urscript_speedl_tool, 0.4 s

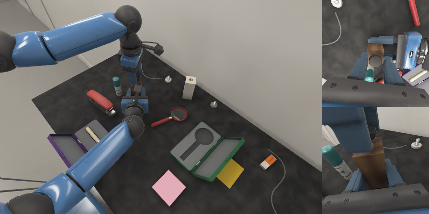R -84 582 488, -4 34 94, 100 0 4, 44. L -83 496 483, 0 100 -1, -21 -1 -98, 38. Base. Camera 619, 2 82 58, 100 -3 0

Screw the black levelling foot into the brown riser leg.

speedl(in_tool([0.000, 0.000, 0.000, 0.00, 0.00, 0.00]), a=5) # right
rq_move(160) # right
speedl(in_tool([0.001, -0.001, -0.002, 0.00, 0.00, -1.10]), a=5) # left
rq_move(254) # left
set_base([0.000, 0.000, 0.000])
